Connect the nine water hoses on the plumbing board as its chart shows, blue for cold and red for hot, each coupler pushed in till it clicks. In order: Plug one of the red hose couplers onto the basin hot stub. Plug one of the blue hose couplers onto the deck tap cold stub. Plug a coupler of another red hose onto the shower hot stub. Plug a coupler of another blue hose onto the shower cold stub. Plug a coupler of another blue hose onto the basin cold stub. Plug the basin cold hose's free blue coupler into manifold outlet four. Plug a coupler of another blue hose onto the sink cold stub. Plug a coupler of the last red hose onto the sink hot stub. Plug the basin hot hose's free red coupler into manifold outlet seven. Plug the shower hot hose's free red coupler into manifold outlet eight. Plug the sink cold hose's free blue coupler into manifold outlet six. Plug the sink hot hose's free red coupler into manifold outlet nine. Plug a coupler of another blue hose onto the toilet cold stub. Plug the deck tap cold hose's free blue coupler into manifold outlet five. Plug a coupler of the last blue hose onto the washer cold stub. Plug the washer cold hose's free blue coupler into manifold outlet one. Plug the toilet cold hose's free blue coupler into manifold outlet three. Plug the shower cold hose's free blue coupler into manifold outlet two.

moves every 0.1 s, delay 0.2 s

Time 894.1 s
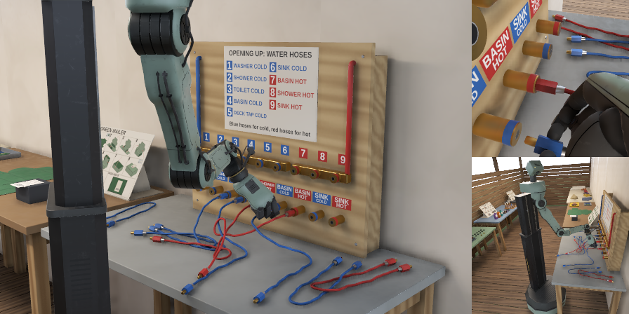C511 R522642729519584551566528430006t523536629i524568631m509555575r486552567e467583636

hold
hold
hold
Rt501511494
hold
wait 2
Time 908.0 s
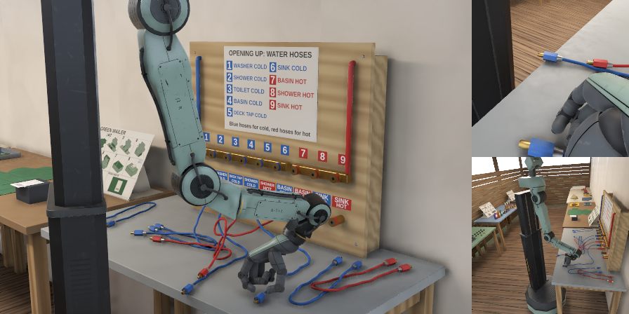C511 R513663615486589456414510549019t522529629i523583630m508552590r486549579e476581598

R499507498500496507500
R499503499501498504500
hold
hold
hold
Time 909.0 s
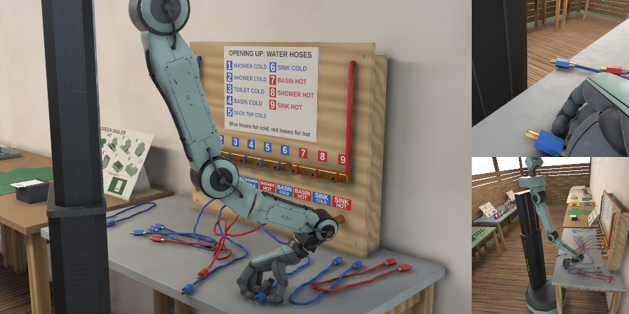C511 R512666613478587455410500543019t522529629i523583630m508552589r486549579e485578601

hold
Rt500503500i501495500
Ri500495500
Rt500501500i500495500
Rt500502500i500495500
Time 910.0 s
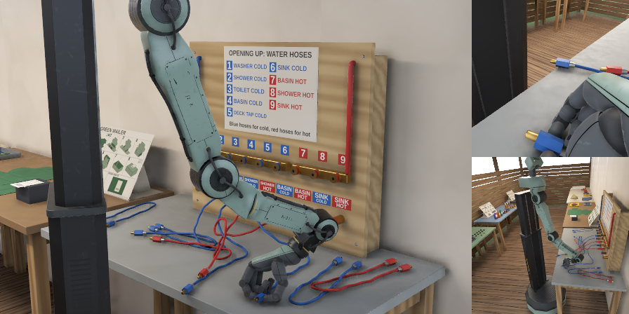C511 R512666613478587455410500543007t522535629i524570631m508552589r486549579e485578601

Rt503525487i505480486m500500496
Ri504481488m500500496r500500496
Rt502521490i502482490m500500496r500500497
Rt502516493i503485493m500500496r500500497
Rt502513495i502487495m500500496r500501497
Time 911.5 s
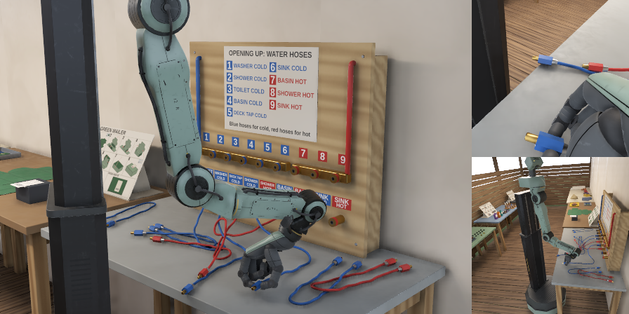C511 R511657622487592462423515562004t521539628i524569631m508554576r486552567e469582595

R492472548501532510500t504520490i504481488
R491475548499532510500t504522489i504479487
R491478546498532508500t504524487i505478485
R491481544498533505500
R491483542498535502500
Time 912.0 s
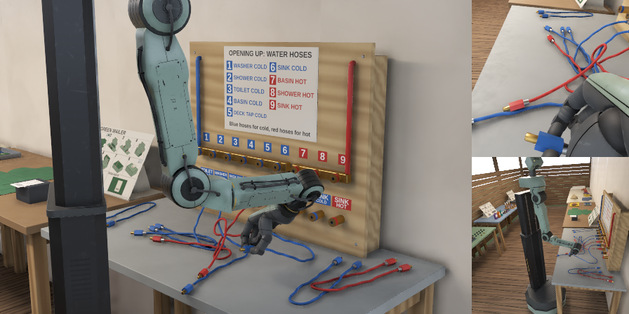C511 R505642648458588478469509595003t521539628i525569631m508554576r486552567e467582595

R491484540498536501500
R492485538499534500500
R493487535499532500500
R493489532499530500500
R493490530499527500500
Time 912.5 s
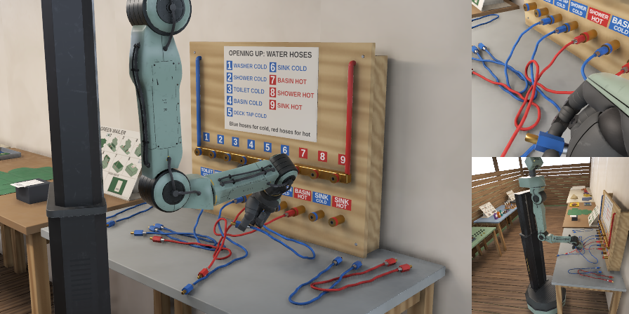C511 R500633670450587503530514594003t520539628i525569630m508554576r486552567e454583588

R494490528498525501500
R495491526498525501500
R495492525499523500500
R494492524500522500500
R494491524500522501500
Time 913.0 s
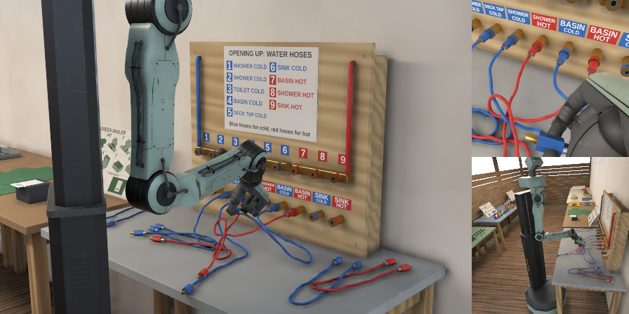C511 R497628686455587522569518570003t520539628i525569630m508554576r486552567e450583583

R494492525500521501500
R495491526500521501500
R495491527500522501500
R495490528500522501500
R495490529500523501500
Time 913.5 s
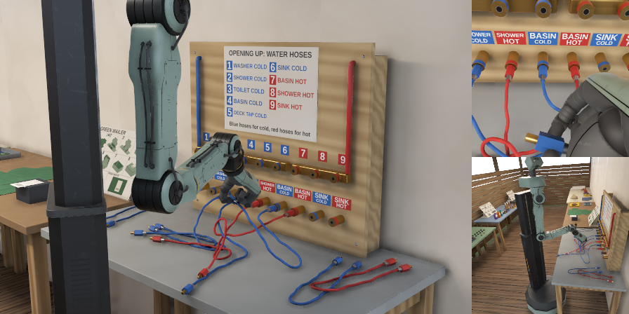C511 R494623700466586538591520536003t520539628i525569630m508554576r486552567e454583585

R495490532500525502500
R494489535500526502500
R494488538500528502500
R494488540500529502500t506524488i505478486
R494487541500528502500
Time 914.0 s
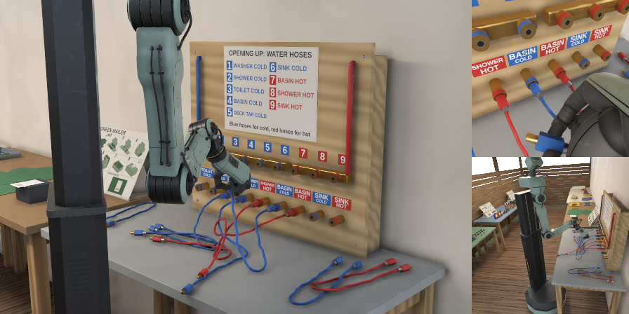C511 R492617719485585550597523489003t520539628i525569630m508554576r486552567e458582606

R495487540501526502500
R497488539501524502500
R499489537500522501500
R500490534500520501500
R501490532501518501500
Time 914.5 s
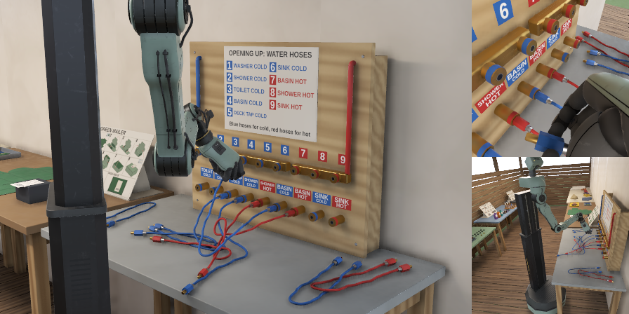C511 R491611741509584553580526446003t521539628i524569631m508554576r486552567e457570639

R505492531501513501500
R510494529500508501500
R509497519500504501500
R504498507
Rt506523488
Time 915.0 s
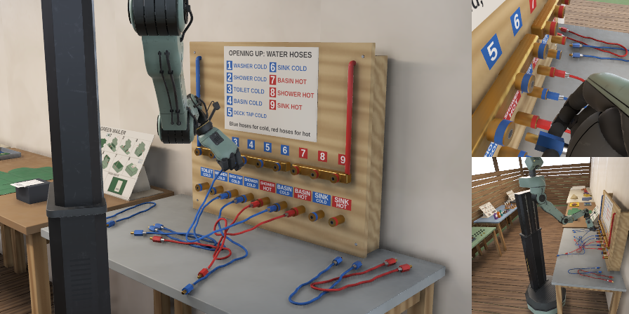C511 R494607757520584551566527430003t521539628i524569631m508554576r486552567e458554661

Rt505519491i504482489m500501499
Rt505515493i503485492m500501498r500501498
Rt504511496i502489495
R501502501r500500499
R503504503i502489494m500500501r500500501
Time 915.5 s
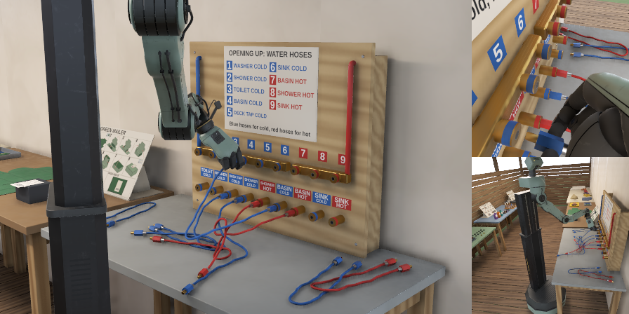C511 R495607756519584551566528430004t522538628i524569631m508555574r486552566e458554661

R505505504
R504503504
R503501503
R503499503499500501500
R502498502497500503500
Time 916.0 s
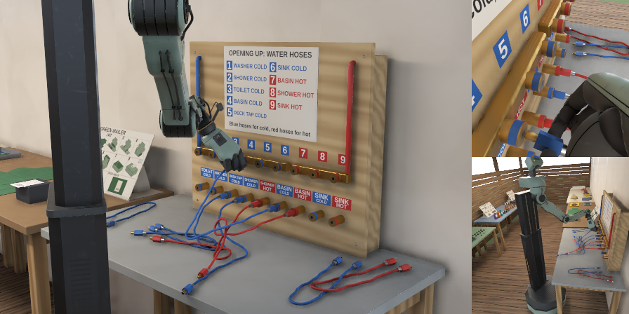C511 R496609758519584551566528430005t523538629i524569631m508555575r486552567e459552663

R502496502495500505500t502514494i502487493m500499501r500499501
R502496502493500507500t502516493i503485491
R503495503492500508500t503519491i504483489
R503496504492500508500t504521490i504481488
R502497503t505523488i505479486
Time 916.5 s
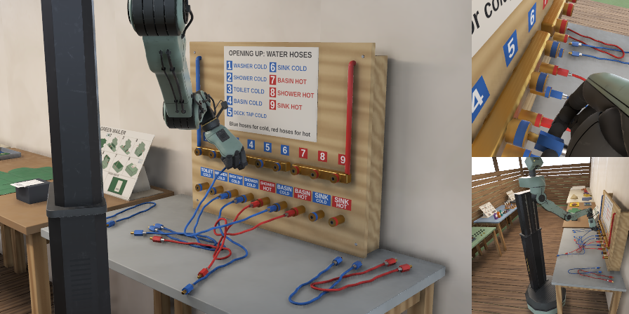C511 R497608759511590542563526427004t521539628i524569631m508554576r486552567e461545670

Rt505524487i505477485
hold
hold
hold
hold
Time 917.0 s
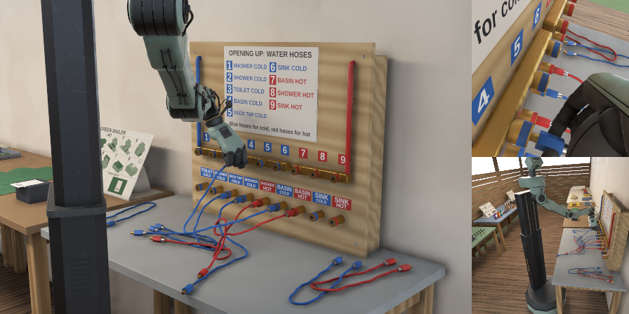C511 R497607759508592538562526426003t521539628i524569631m508554576r486552567e463541672

R503498505499499501500
R504497507
R505497509499499500500
R506497511
R507496512
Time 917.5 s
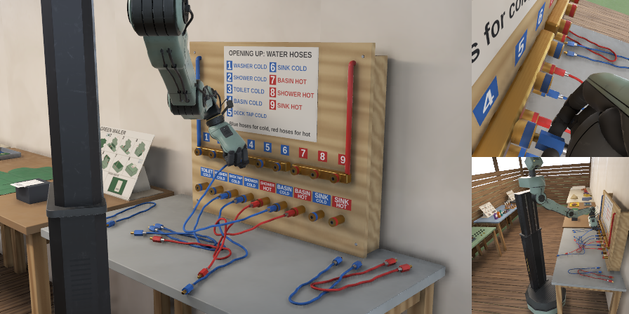C511 R497607760507593537562525426003t521540627i524570631m508554576r486552567e463537675

R508496513
hold
Rt505521489
hold
hold
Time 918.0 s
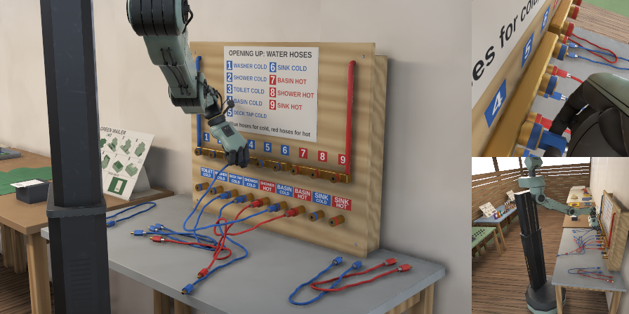C511 R498607761507593537562525426002t520541626i524571631m508554576r486552567e464533677

R503499506t503511495i503486493
R501500502t501500500i500499500
R501501502t500499500i499500500
hold
Rt500499500i500500499
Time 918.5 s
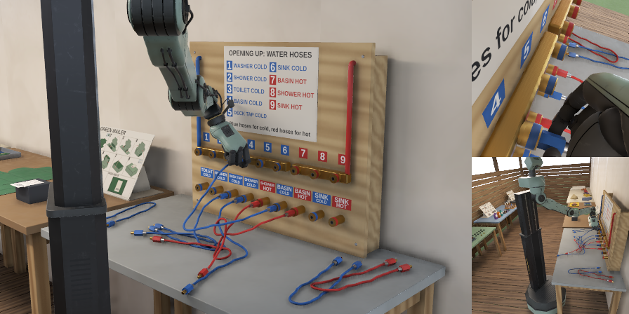C511 R499607761507592538562525426004t520540627i524573632m508554576r486552567e464536676

R500500499
R499500499t501495500i500504499m500500501r500500501
R499499499t501490501i499509498m500499506r500498505
R497491494t502488502i499512499m500498509r500497508
R495483489t501494502i499507500m500498509r500497508
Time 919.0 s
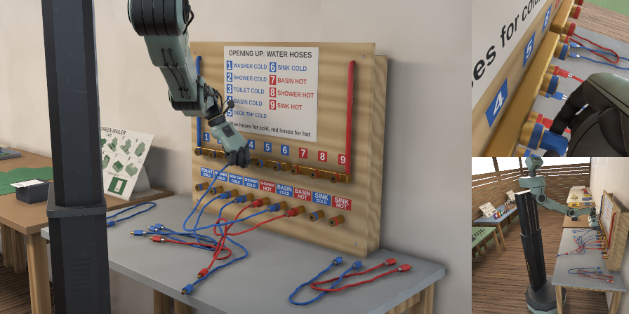C511 R499607762507593537563525426012t520534627i523577631m508553578r486551569e464536676

R493482484t501500501i500501500m500500507r500499506
R492487477500499499500r500500504
R491491472500499498500m500501503
R495496469500499497500
R508507460499498496500r500500501
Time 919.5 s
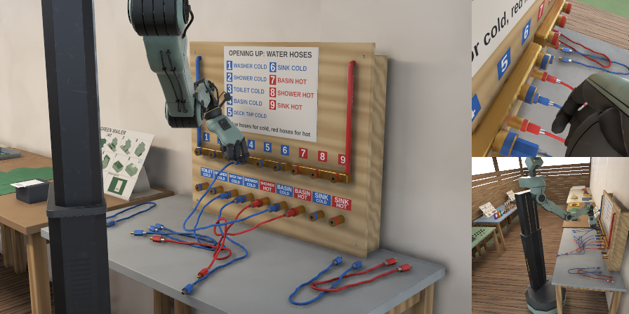C511 R495599751508592538564525427019t522529629i523583630m508552588r486548579e461550665

R522517453499498496500
R531522452499498496500
R536524455499498495500
R537525458499497495500
R537524459500497494500
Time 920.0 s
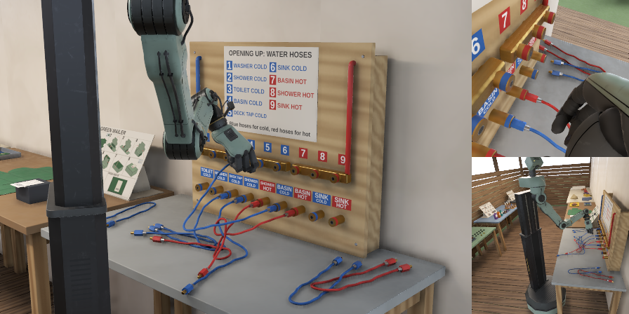C511 R507608728513592537568519430019t522530629i523583630m508552589r486548580e463568643

R537524459500497494500
R538524459500498494500
R539524460500498494500
R539525460500497494500
R539525461500497494500
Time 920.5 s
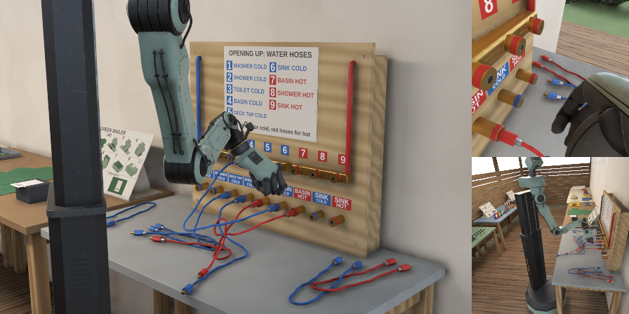C511 R529621706519590538574512434019t522530629i523583630m508552589r486548580e466578621

R538526461500497494500
R538527461501497494500
R538528462501497494500
R538529463500498494500
R537530466500498495500
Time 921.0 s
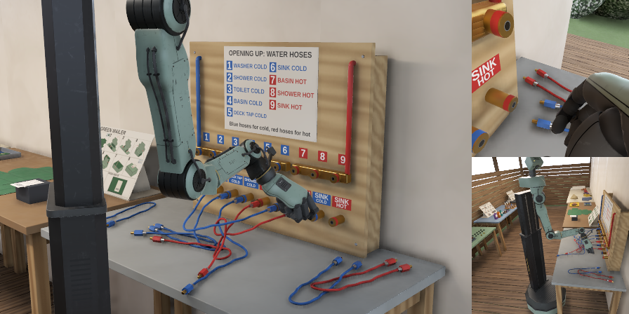C511 R548634687525588540579506438019t522530629i523583630m508552589r486548580e465581607

R532530470501498496500
R527528476501499496500
R520527484
R513523492500500498500
R507512497
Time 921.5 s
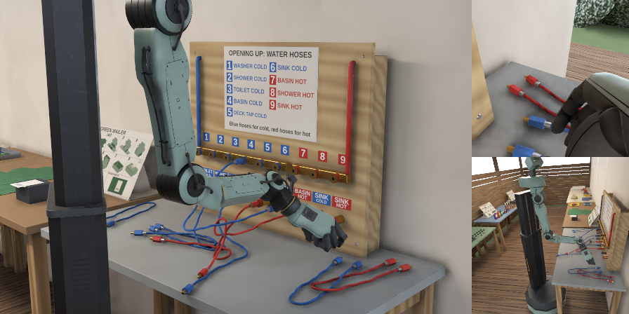C511 R567651670529586542581501442019t522530629i523583630m508552589r486548580e466582601

hold
hold
hold
hold
R505508509
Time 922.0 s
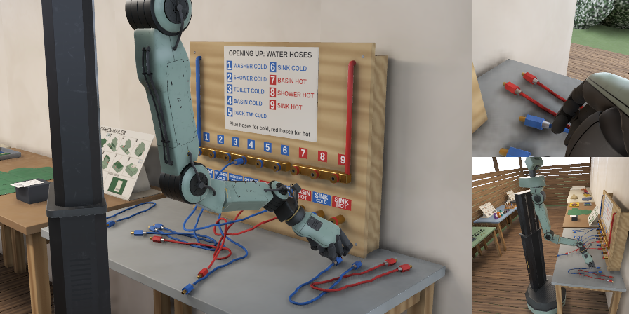C511 R568654670530586542581500442019t522530629i523583630m508552589r486548580e467582601

R509515517499499500500
R510517519
R509516517499499501500
R507515512
R504513507500499501500
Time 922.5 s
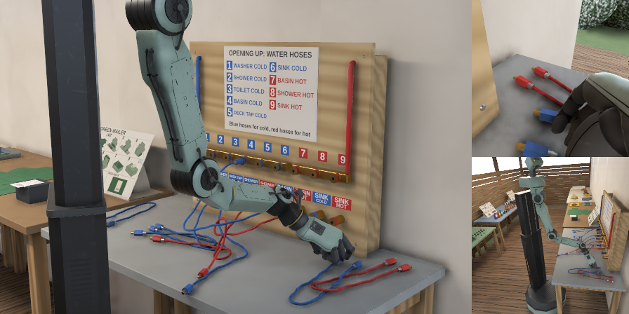C511 R572660676529586541582499443019t522530629i523583630m508552589r486548580e473580608

R502511503
R501508501
R500504501
hold
hold
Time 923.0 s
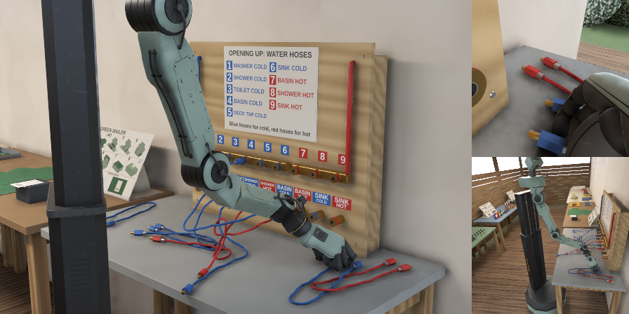C511 R574666679528587541583500444019t522530629i523583630m508552589r486548580e479577615

Rm500500501
Rt500501500i500499500
Rt500505500i500495500
hold
Ri500495500
Ri500495500
Rt500501500i500495500
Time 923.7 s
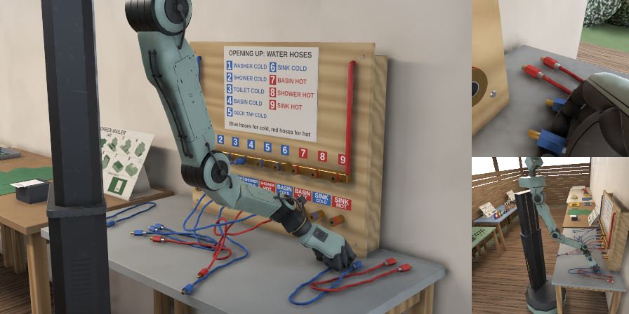C511 R573666679528587541583500444013t522533629i523579630m508552589r486548580e479577615

Rt500502500i500501500
Rt500503500i500502500
Rt500503500
Rt500503500
Rt500503500
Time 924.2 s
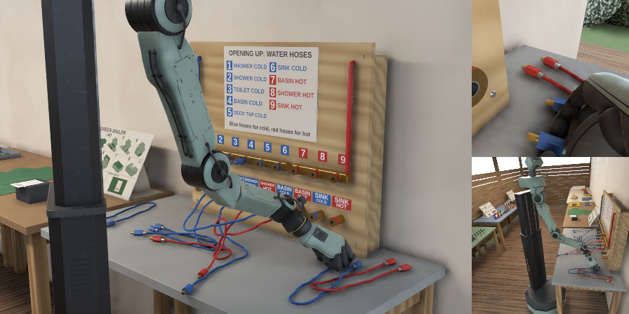C511 R573666679528587541583500444009t522537629i523577631m508552589r486548580e479577615

Rt500501499i500497499
Rt501508496i502490496m500500498r500500497
Rt502517491i503482491m500500496r500500496
Rt503522488i504479488
Rt502519490i503483491m500500496r500500497
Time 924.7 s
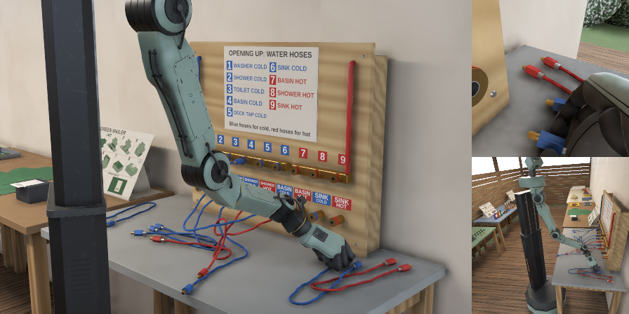C511 R573666679528587541583500444005t522540628i524574630m508552587r486548578e479577615

Rt502514493i502486494m500500496r500500497
Rt501510496i501490496m500500496r500500497
Rm500500496r500501497
R500498500i502490496m500500496r500501497
R498486501r500501497
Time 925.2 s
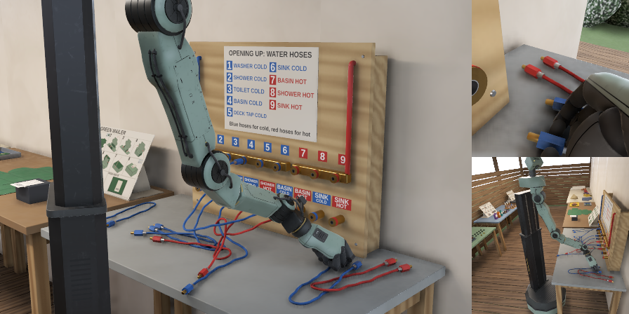C511 R573666679528587541583500444004t522540628i524574630m508553581r486549573e479577615

R495473502501501501500m500501497r500501497
R485466506504503505500t502511495i502489495r500501497
R475464510506506509500t502514493i502487494r500501498
R465468515509508512500t503516491i503485492r500502499
R456474520511509514500t503519490i503483491
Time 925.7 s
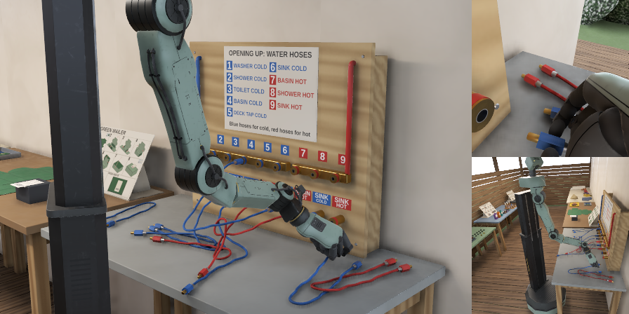C511 R569655681525586544580507441004t522540628i524573630m508554576r486550568e472580609

R456480527511509514500t503521489i503481489
R465485534511508513500t504522488i503479488
R483491535508506510500
R503497531t505523487i502479488
R510500522501500502500t506523487i504480489
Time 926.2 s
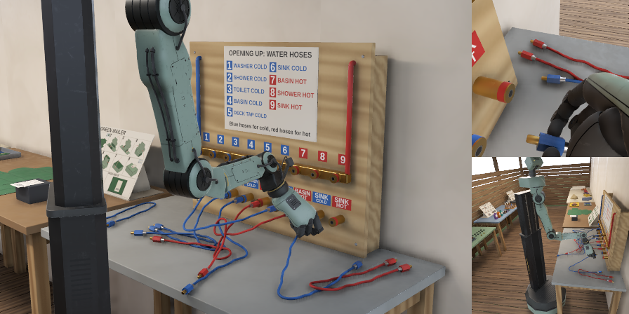C511 R548642695514581557565536433003t520541628i525572629m508554576r486552568e470580611

R505500509501500501500
R501499501
R499499499t505519490i503483492m500501499r500500499
Rt504515492i502487494m500501498r500501498
Rt504511495i500491497m500501498
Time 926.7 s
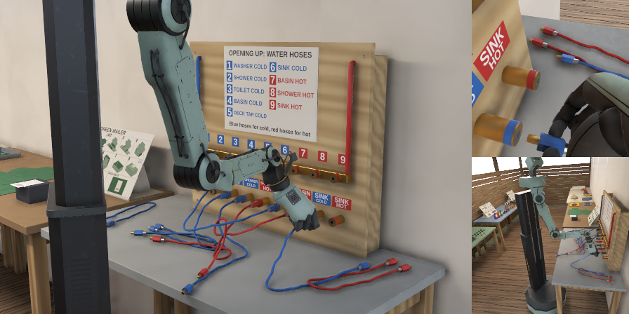C511 R550642702513580558563539433003t520541628i525572629m508554576r486552568e473578616

Rm500500499
R501501501m500500501r500499500
hold
hold
hold
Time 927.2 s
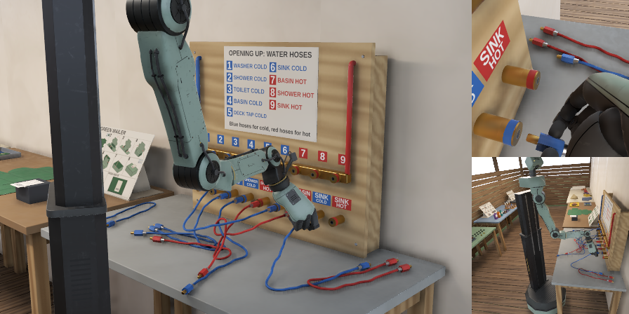C511 R550643703512580558563539433004t522540629i524572630m508555575r486552566e473578617

hold
hold
hold
hold
hold
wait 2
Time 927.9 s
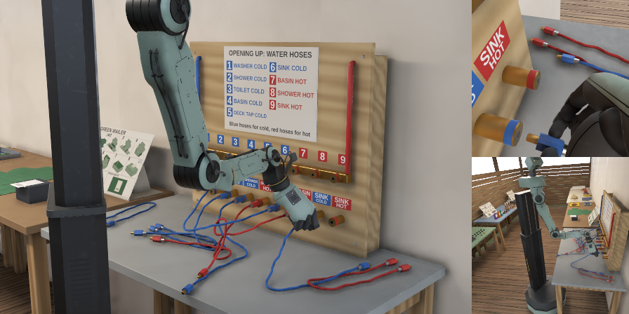C511 R550642703513580558563539433004t522540629i524572630m508555575r486552566e473578617

hold
hold
hold
hold
hold
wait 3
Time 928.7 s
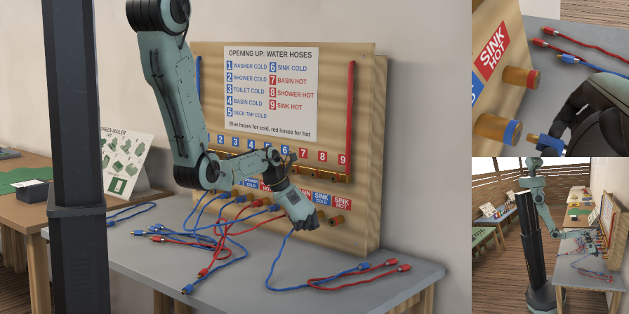C511 R550642703513580558563539433004t522540629i524572630m508555575r486552566e473578617

hold
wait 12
R502499502
R504499504
R504499504
R503500503
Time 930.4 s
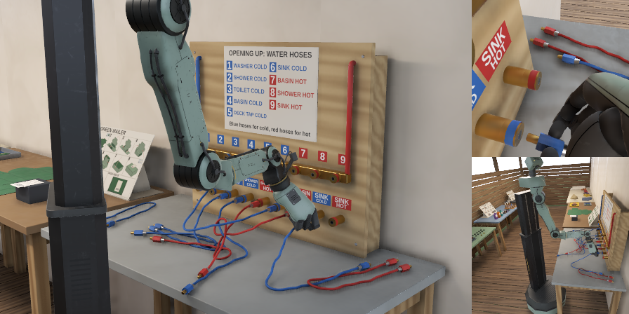C511 R551642704513580558563539433004t522540629i524572630m508555575r486552566e474577618

R502500502499500501500
R502499502498500502500
R503497502496499504500
R503496503494498506500
R503496503494498507500t502512494i502489494r500500501
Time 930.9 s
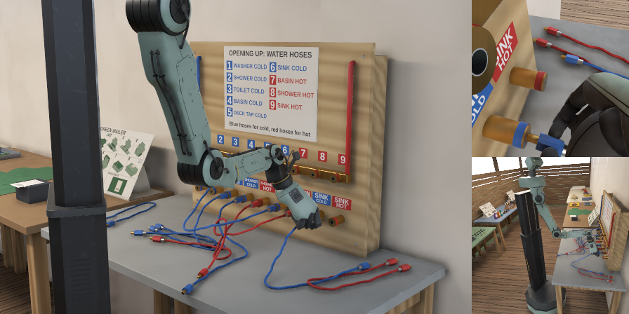C511 R552642705511582556562539432004t522540629i524572630m508555575r486552566e476577620

R503496503494498506500t503515493i503487493
R502497503496498504500t503517491i503485491
Rt504519490i504483490
Rt504521489i504481489
R501498503t504523487i501479487
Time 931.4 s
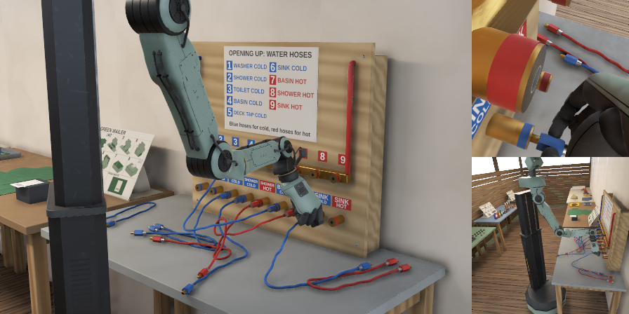C511 R553641705500587548561538430003t522541628i528572630m508555575r486552567e481573626

Rt505523486i497479487
hold
hold
hold
hold
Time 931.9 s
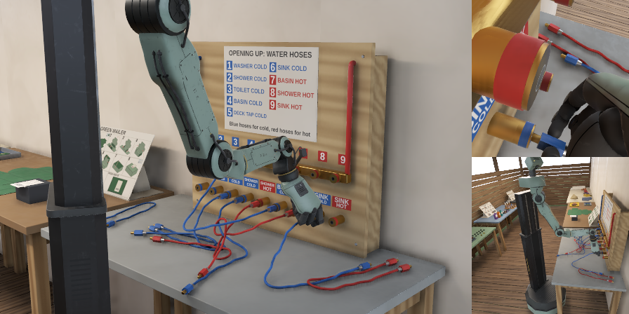C511 R553641705500587549561538431003t521542628i526572630m508555575r486552567e481573626

R503498504499497501500
R505496507498495502500
R507496509
R507497510
R507496512500499500500
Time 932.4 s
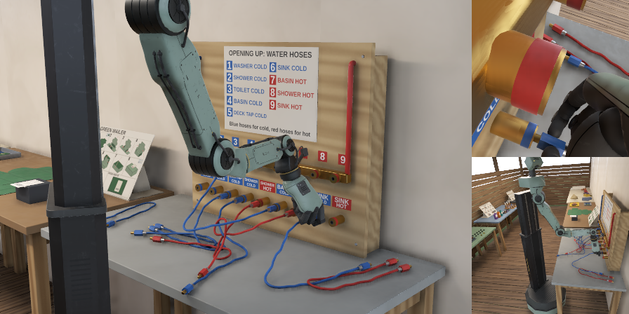C511 R553641706496589546563538432003t521542628i525573630m508555575r486552567e483571628

R507496513
R507496513t505522487
hold
hold
hold
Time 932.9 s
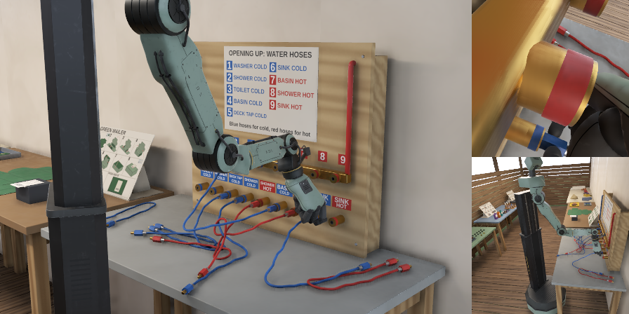C511 R555640708496589546563538432002t519543628i525574631m508555575r486552567e485570631

R502499505t503511495i501488494
R501500502t500499500i500499500
R500500501i500501500
Rt500499500
R499501500t500499500i500501500
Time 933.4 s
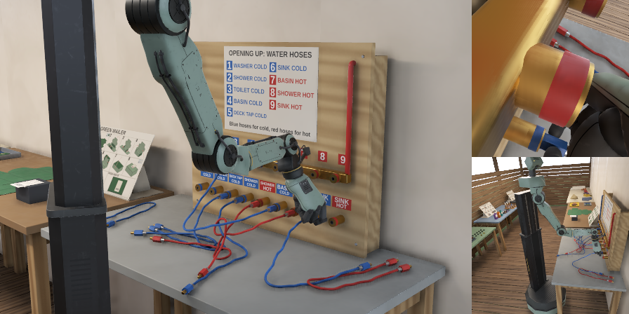C511 R555640708496588546563538433003t519542628i525575631m508555575r486552567e484571630

R500501499t500498500
Rt500494500i500504500m500500501r500500501
R499499498t502488501i499509500m500499506r500498505
R497489490500499500500t502488502m500497509r500499506
R494478481499496500500t502494501i498504500m500498509r500499506
R490473472497486501500i499500500m500500507r500499506
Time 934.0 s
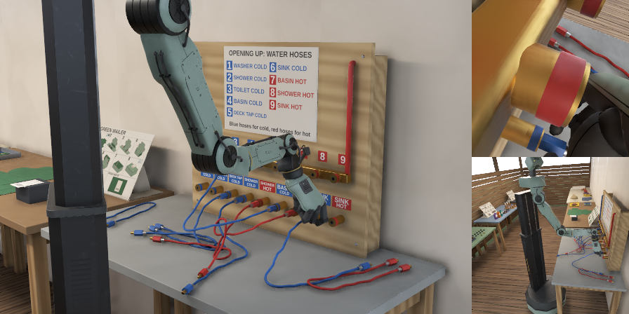C511 R554638706496589546564538433018t521531629i524583631m508553581r486550571e483572628

R486474466494477501500m500500505r500499505
R491475466492472501500t501500500m500500503r500498504
R498474470492471501500r500499503
R504473474492470500500m500500501
R508473476491470499500
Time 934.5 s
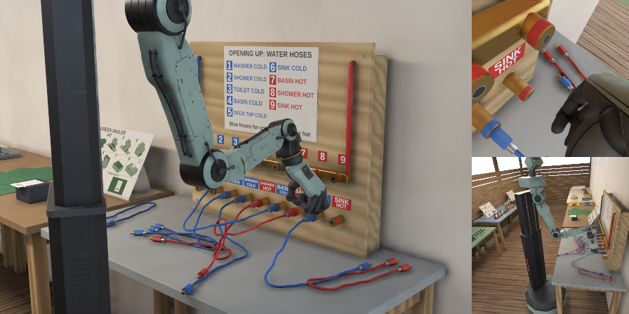C511 R549624689479593531586533460019t522529629i523583631m508552589r486548579e478577615

R511472477491470498500
R512471478491469498500
R513471479492468497500
R515473481492468495500
R517474482492469494500
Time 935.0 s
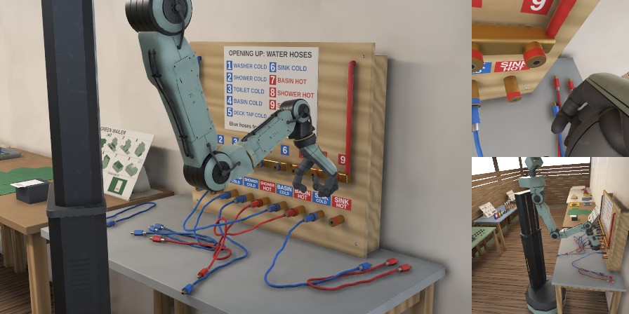C511 R555608675474596501596526510019t522529629i523583631m508552589r486548580e482577613

R519475482493468494500
R522476483494467493500
R525479485495468492500
R528482487496468491500
R531486489497467491500
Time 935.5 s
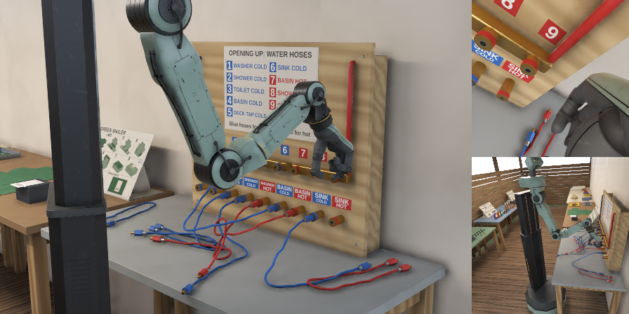C511 R567595665494597479576519562019t522529629i523583631m508552589r486548580e489575612

R533490491498467491500
R536493494499468490500
R538497496500468490500
R539500498502468490500
R540503500503469490500
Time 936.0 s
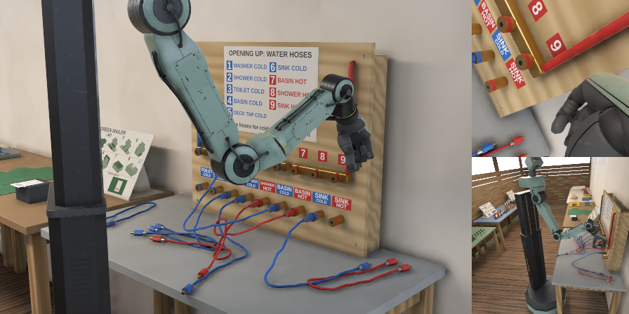C511 R585590661522595480534512593019t522529629i523583631m508552589r486548580e497572610

R539506501504471491500
R538508502505473492500
R534510501505476493500
R529511500505480494500
R526512500504483495500
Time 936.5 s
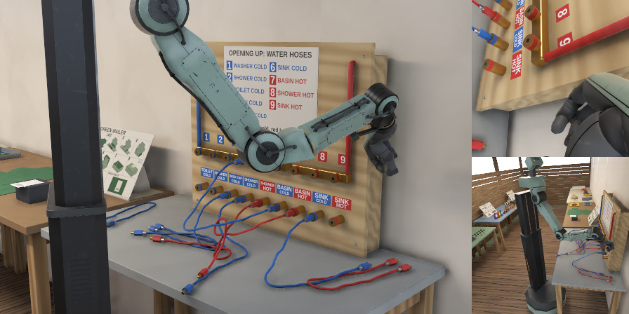C511 R609593663543590507476504597019t522529629i523583631m508552589r486548580e516561607

R522515500504485496500
R516521499504487497500
R509522498503490498500
R504512498
hold
